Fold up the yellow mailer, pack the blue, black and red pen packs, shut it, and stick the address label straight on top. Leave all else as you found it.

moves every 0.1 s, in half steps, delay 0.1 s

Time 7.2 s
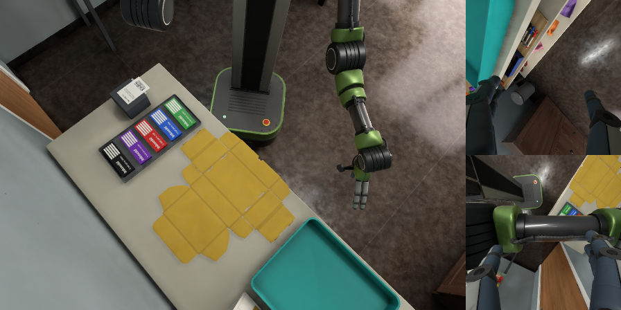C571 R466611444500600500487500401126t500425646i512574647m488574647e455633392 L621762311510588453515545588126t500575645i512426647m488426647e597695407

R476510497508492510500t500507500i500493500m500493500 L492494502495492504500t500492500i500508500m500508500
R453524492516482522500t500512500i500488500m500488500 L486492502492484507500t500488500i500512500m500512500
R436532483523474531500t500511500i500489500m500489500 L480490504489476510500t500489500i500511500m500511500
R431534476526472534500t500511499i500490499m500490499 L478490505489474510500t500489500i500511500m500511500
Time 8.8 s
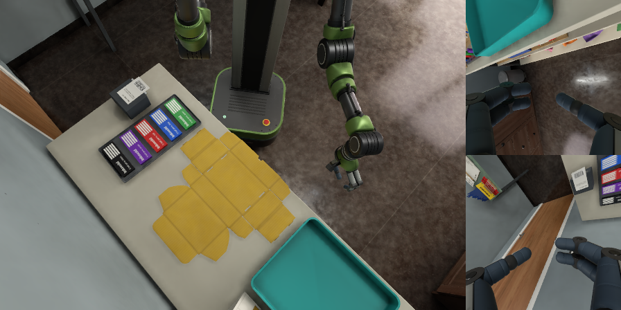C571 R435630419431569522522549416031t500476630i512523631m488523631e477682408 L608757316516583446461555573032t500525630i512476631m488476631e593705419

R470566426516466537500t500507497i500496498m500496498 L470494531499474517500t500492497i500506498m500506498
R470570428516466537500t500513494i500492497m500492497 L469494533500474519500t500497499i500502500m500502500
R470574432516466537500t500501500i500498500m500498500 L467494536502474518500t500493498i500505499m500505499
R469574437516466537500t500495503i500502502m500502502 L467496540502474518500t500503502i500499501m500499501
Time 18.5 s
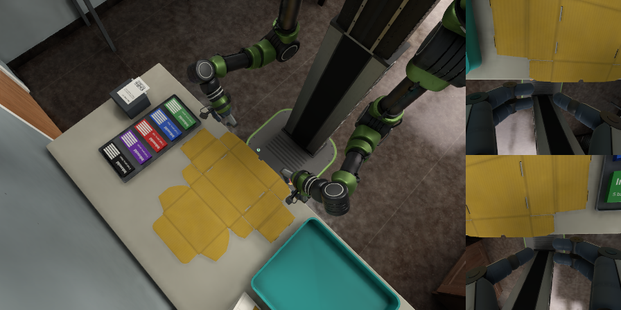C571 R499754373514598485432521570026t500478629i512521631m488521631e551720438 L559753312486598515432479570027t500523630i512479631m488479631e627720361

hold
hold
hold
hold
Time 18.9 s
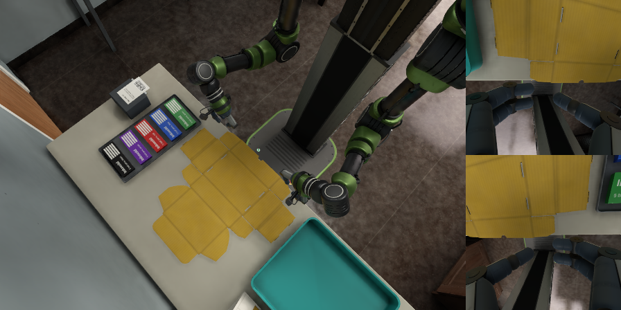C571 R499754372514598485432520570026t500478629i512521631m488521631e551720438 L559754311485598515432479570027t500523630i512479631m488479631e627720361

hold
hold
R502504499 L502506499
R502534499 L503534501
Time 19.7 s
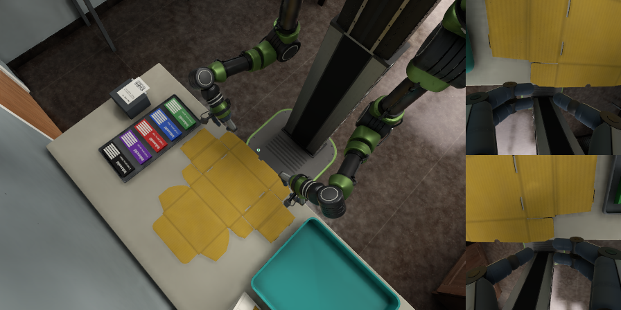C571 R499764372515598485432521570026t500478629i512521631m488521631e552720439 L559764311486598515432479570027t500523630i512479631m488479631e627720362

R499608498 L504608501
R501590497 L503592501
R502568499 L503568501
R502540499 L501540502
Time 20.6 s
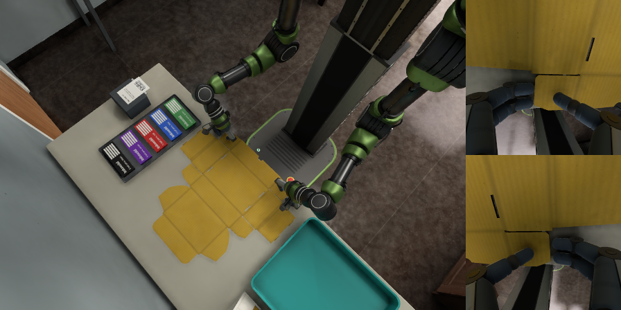C571 R499784372514598486431520569026t500478629i512521630m488521630e551720438 L559784311485598515431479570026t500523630i512479631m488479631e627720361

R503506501 L503506501
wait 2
R503504501i500501501m500501501
L501504502
Rm500502502
Ri500502502 Li500498502m500498502
R506502498 L497502505
R510500492 L491500511
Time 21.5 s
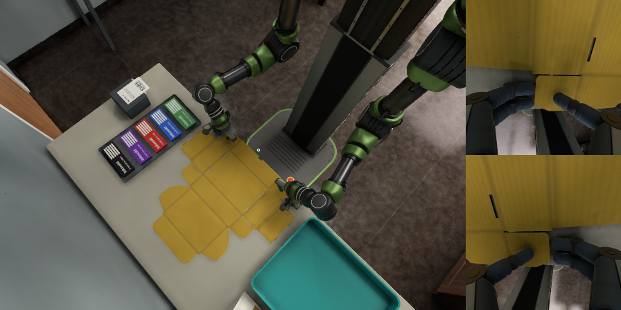C571 R499784372514598486431520569025t500478629i512520630m488520630e551720438 L560784311486598514431480570026t500523630i512480630m488480630e627720361

R511496490i500502502m500502502 L490496514
R510490491 L491490511
R506480494 L494482508
R505470496 L496472506
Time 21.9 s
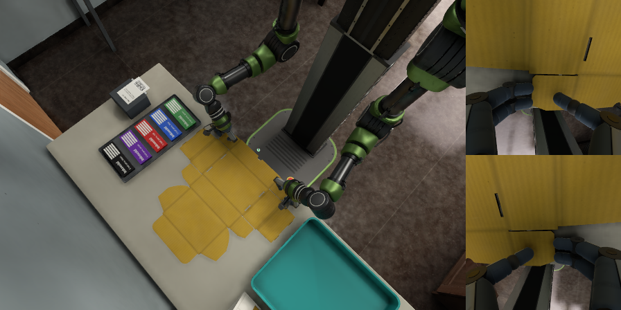C571 R500784371514598486431520570028t500478629i512523631m488523631e551720438 L558784312486598514431480570028t500523630i512478631m488478631e627720362

R508458493 L494458508
R515448489i500497499m500497499 L488448514i500502499m500502499
R523442480 L480440523i500503499m500503499
R532440471i500495498m500495498 L471440533i500504499m500504499
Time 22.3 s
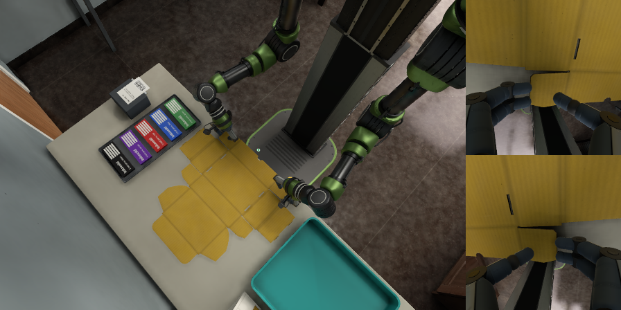C571 R501778369514598486431520570030t500478629i512525633m488525633e552720439 L557778313486598514431480570030t500523630i512475632m488475632e628720362

R541446459 L463446541i500505498m500505498
R550456452i500494497m500494497 L455456550i500506498m500506498
R554470447497500497500i500494498m500494498 L449470557503500501500i500506498m500506498
R556484446 L448484559505500503500i500505499m500505499
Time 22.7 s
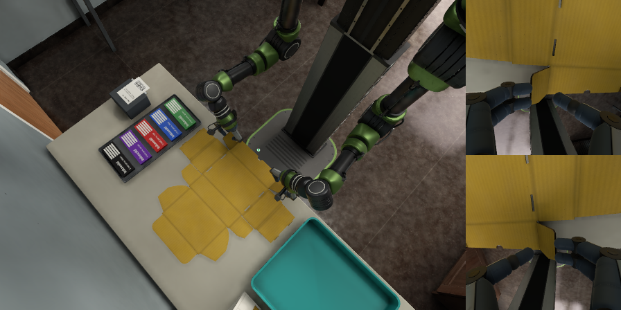C571 R506769364514598486431520570027t500478629i512522630m488522630e552719440 L552769318486598514431480570028t500523630i512477630m488477630e629719362

R554496447491500490500m500498501 L449498557511500509500
R552506452479498481500i500500501 L452508553521500519500i500501501m500500501
R545516458470498472500i500501502m500501502 L459516547528500529500i500499502
R539524464465500465500i500502502m500502502 L464524539534500533500i500498502m500498502
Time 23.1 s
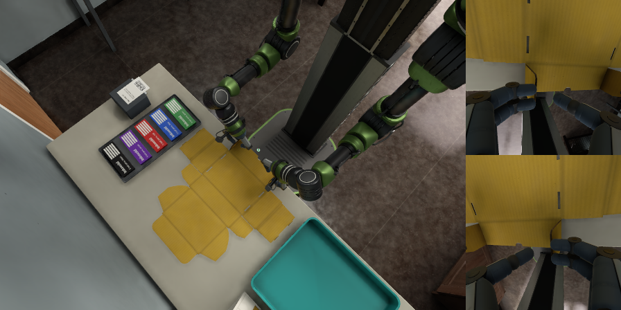C571 R515767356518597482432525569023t500478629i512518629m488517629e552720441 L544767327483597518432475569023t500523630i512483629m488483629e630719362

R531532471463500464500i500502502m500503502 L473532532535498537500i500497502m500497502
R522536478463500464500i500502501m500503502 L480538523537498536500i500496502
R514540485467502469500i500502500m500502500 L486540515532498534500m500498500
R510542491473502475500i500502500 L492542509526500527500i500497501
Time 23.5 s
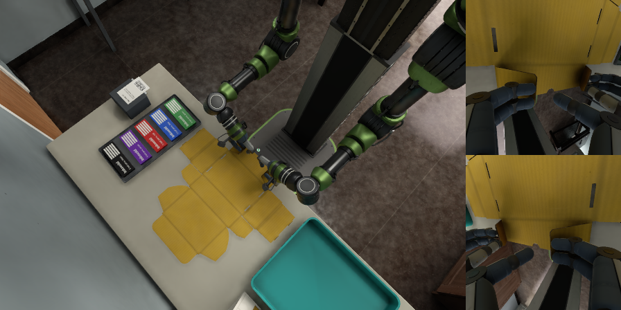C571 R520772350536587465438550561025t500478629i512520631m488520631e551720440 L538772332465587535439450562025t500523630i512481631m488480631e629720362

R507540496482502483500m500502500 L496540506516500518500
R506534498 L497534505509500510500i500498500
R503518501495500504500m500501500 L501518504496500506500i500498500
R501496504497500522500 L504496501480498502500
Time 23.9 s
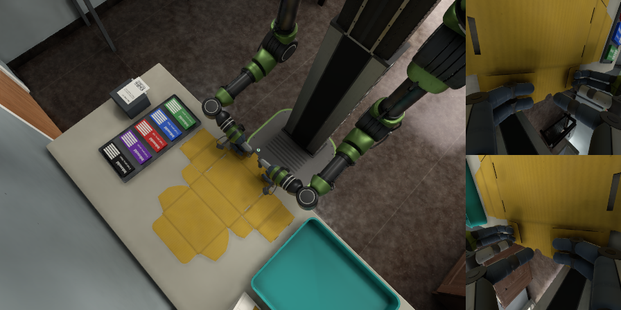C571 R522778349545577455446564555025t500478629i512520630m488520630e549720437 L536777334455577545446437555026t500523630i512480631m488480630e627720360

R498480507497502535500m500503501 L506482498465498503500m500498501
R493466511495504544500i500503501 L510468492457496503500i500497501
R488460516495506548500i500501500m500503501 L515460489451496505500i500499500m500498501
R485466519495506550500m500502501 L520464485451494505500i500501500m500498501
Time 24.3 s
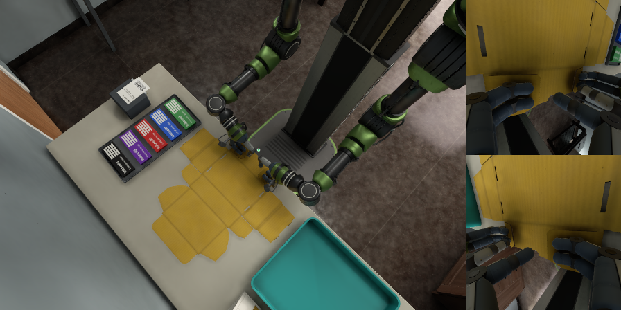C571 R521776349533582453437556554026t500478629i512521631m488521630e553719442 L537776333454583533446445563027t500523630i512478631m488480630e631719364

R482474523495508550500 L524472482452492507500
R476482524495510550500 L524480477452490507500
R476488524495512548500m500499500 L523488474452488507500m500501500
R474492525495512548500 L523492474451486505500m500501500
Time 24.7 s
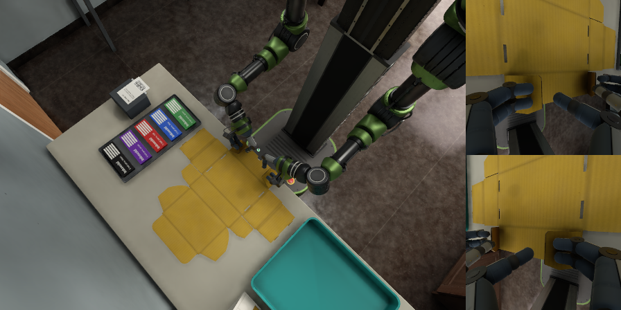C571 R517772352507586450426539556027t500478629i512522631m488523631e561718449 L540771329451587508444461574027t500523630i512478631m488478631e639717371

R474496523495514548500 L523498474451486505500
R474502523495516548500 L524502476452484507500
R473506521494518546500 L523506474452482509500
R473510521492518547500 L523510474454482508500
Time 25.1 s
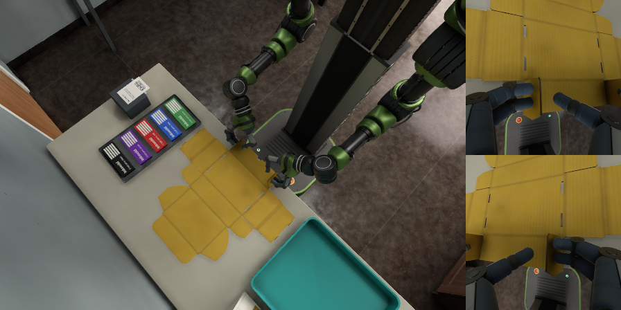C571 R512771356481583448423521560027t500478629i512522630m488522631e567715458 L544771324448584482440480577027t500523630i512479631m488479631e648714377

R476510518493516538500 L518510477462484506500
R485506513495510525500 L512506484474490504500
R494502506498506513500
hold
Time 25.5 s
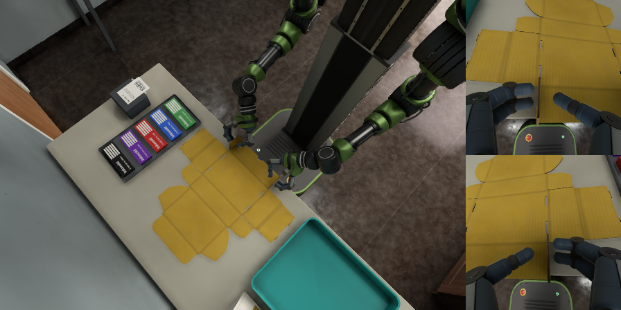C571 R508772359460575448426507567027t500478629i512522630m488522631e570712464 L547772320448575460433494574027t500523630i512479631m488479631e655711379

R500500500
hold
Rt500504500i500496500m500495500 Lt500495500i500505500m500504500
Rt500505500i500495500 Lm500505500
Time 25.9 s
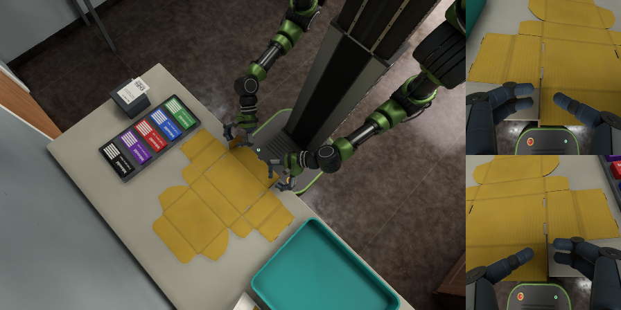C571 R508772359457574448426505567027t500478629i512522630m488521631e570711466 L547772320448574458433495574026t500522630i512479631m488479631e656711379

Rt500505500i500495500m500495500 Lt500495500i500505500m500505500
Rt500505500i500495500m500495500 Lt500495500i500505500m500505500
Rt500505500i500495500m500495500 Lt500495500i500505500m500505500
Rt500505500i500495500m500495500 Lt500495500i500505500m500505500
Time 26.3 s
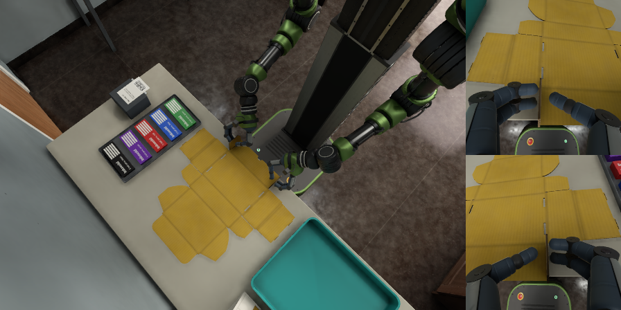C571 R508772359457574448426505567014t500484629i512516631m488515631e570711466 L547772320448574458433495574014t500516630i512485631m488485631e656711379

Rt500505500i500495500m500495500 Lt500495500i500506500m500505500
Rt500505500i500495500m500495500 Lt500495500i500506500m500505500
Rt500505500i500495500m500495500 Lt500495500i500506500m500505500
Rt500505500i500495500m500494500 Lt500495500i500506500m500505500
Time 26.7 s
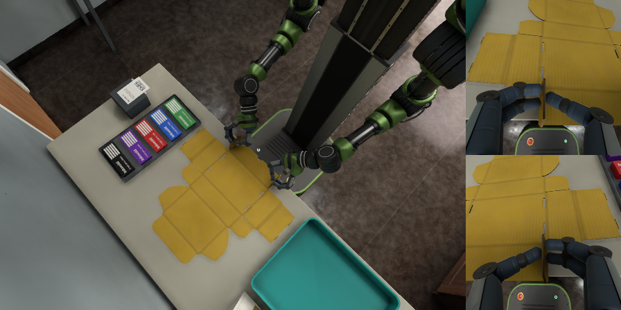C571 R508772359457574448426505567003t500490629i512510631m488510631e570711466 L547772320448574458433495574002t500510630i512491631m488491631e656711379

Rt500499500i500498500m500499499 Lt500496497i500503498m500503498
Rt500507495i500495497m500494496 Lt500489491i500508494m500508494
Rt500515488i500490493m500489492 Lt500483484i500514489m500513490
Rt500520483i500486489m500484489 Lt500482484i500515489m500514490
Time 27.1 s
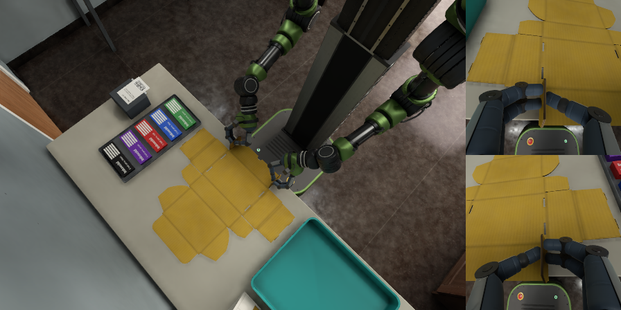C571 R508772359457574448426505567000t500492629i512508631m488508631e570711466 L547772320448574458433495574000t500508629i512493631m488492630e656711379

R499500498501500497500t500518485 L498498501502500499500t500482485i500516489m500515490
R496496493509500489500i500485490 L493496498511500490500i500516490
R491494486520498477500 L487494494523500480500
R486492482530498469500i500485491 L481492487531500471500
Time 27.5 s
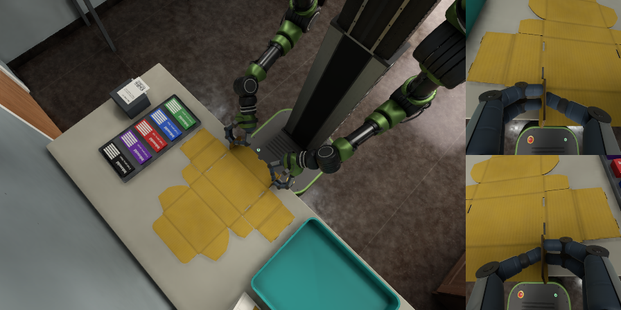C571 R507772359459576450427505568000t500493628i512508630m488508630e570712465 L547772320450577459433495574000t500507628i512493630m488492630e655711379

R483492480534500464500 L480492483535500465500
R481494479536500463500 L479494481536500463500
R481496481536502461500 L479496481538500462500
R481496481536500461500 L479496481538500462500
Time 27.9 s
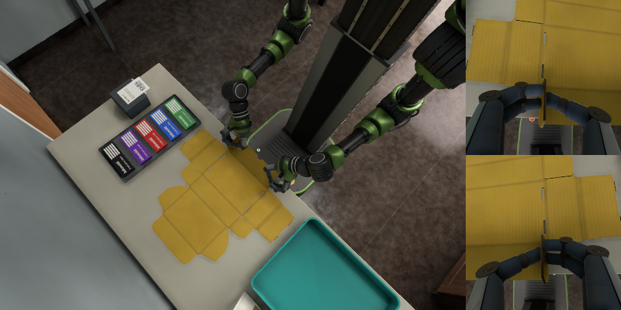C571 R505772356474590465427506568000t500493628i512508630m488508631e563716455 L544772317465590474432495573000t500507628i512492630m488492630e645716373

R483498480536500461500 L481498481539500464500
R483502480536500461500 L481502481539500464500
R483504480536500463500 L481504481538500462500
R483506480538500460500 L480506483538500462500
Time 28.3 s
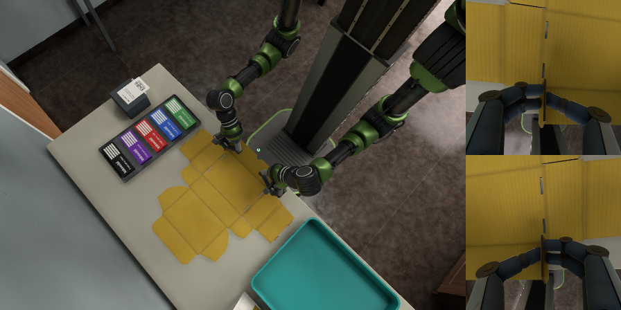C571 R503772354493598483429507570000t500493628i512508629m488508631e552719442 L542772315484598493430494571000t500507628i512492630m488492630e631719362

R483508480534500464500 L481508481537500465500
R486514475527500472500 L484514476527500474500
R488518468 L486520469
R490526463 L488526464
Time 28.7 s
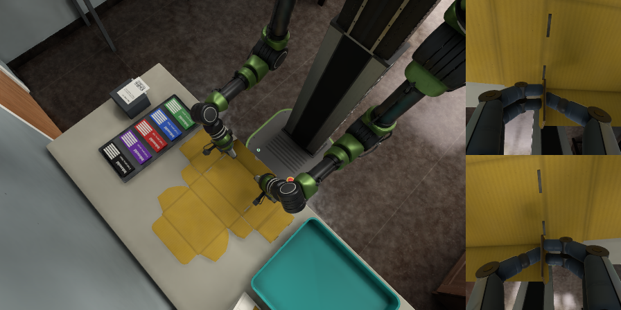C571 R500773351510599501429506571000t500493628i512508630m488509630e540719428 L539773312501599510429494570000t500507628i512492630m488492629e617719351

R493530460 L490532463t500483487i500517489
R497534463 L493534465
R500536466 L496536470t500484489i500518487m500515492
R503538470t500516488i500484489m500481490 L501538472
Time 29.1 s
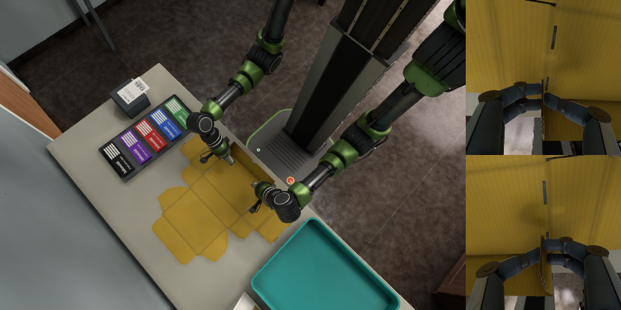C571 R498777345512599504429506570000t500494627i512508631m488510629e535718422 L537776306503599512429494570000t500506627i512491632m488492629e612718345

R504538473 L503538478
R505528482 L503530484t500485490i500519485
R505518490 L504520492
R505510496
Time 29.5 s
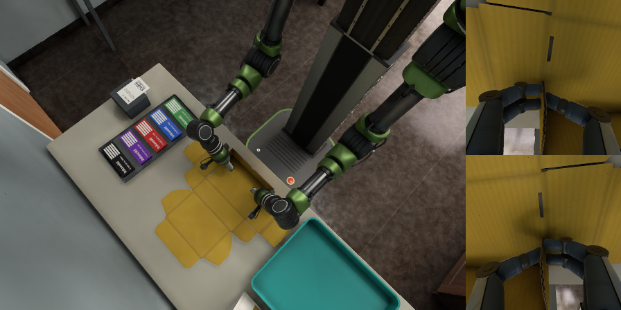C571 R498781341512599504429506570000t500494627i512508631m488509629e533717419 L537781302504599512429494570000t500506627i512492632m488492629e610718343

Ri500484488m500483492
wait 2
Rt500508495i500491494m500491497 Lt500492496i500510493m500509496
R504504499t500499500i500499500m500499500 L503504501t500499500i500501500m500501500
R504502499t500498500i500501500m500501500 Lt500501500i500499500m500499500
Rt500497500i500503500m500502500 L503502501t500503500i500497500m500497500
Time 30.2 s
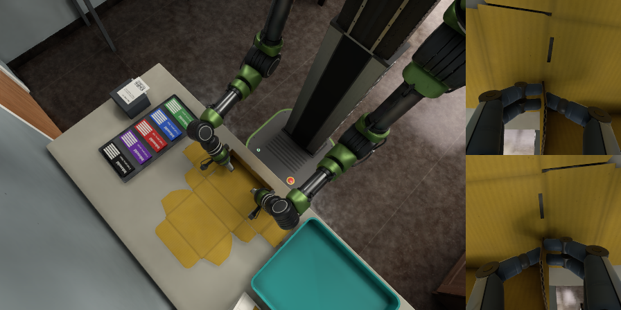C571 R498781341512599503429506570000t500493627i512508631m488509629e533717418 L537781302503599512429494570000t500507627i512492632m488492629e610718343

R502498499t500497500i500504500m500504500 L502500499t500504499i500496499m500496500
R497496497498502501500t500491501i500509500m500509501 L499496496t500509500i500490499m500491500
R474488483495502504500t500483501i500516500m500517501 L477488480496500506500t500517502i500484499m500484501
R446482469492502507500t500483501i500515499m500514501 L455484466492500509500t500516502i500485499m500485501
